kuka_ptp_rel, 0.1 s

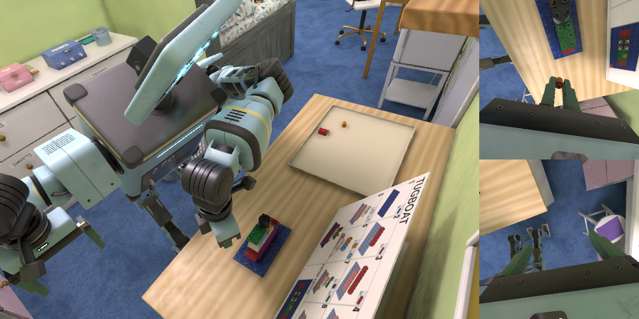R joints 48 101 25 131 125 -109 48, 301 -379 224, 0 0 -100, 0 -100 0, 110. L joints 150 -9 -99 72 -62 86 144, 470 -126 151, 0 0 -100, 92 -40 0, 14. Torso joints 283. Base. Camera 742 -291 718, -52 47 -71, 75 66 -11

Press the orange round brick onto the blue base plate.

R: PTP_REL {A1 0.08, A2 -0.18, A3 -0.05, A4 -0.02, A5 -0.08, A6 -0.15, A7 -0.01}
L: PTP_REL {A1 -0.10, A2 1.04, A3 -0.22, A4 1.75, A5 -0.28, A6 -0.56, A7 0.54}
L: GRIP(0.0)
